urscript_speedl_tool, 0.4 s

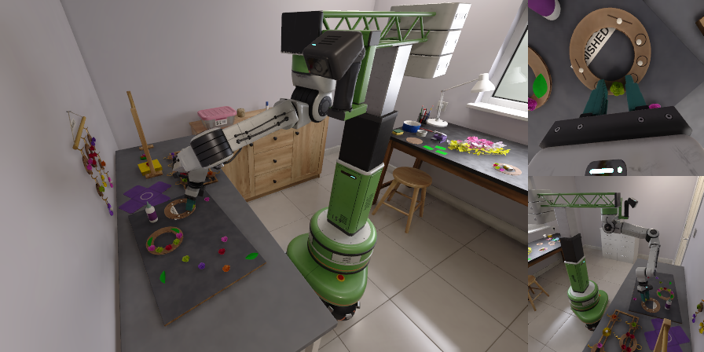R -345 694 828, -33 94 2, 6 0 100, 34. Base. Camera 727, -1 55 84, 100 2 0

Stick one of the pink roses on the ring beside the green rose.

speedl(in_tool([-0.038, -0.037, -0.093, 0.02, 0.00, -0.07]), a=5)
rq_move(163)
set_base([0.000, 0.000, 0.000])
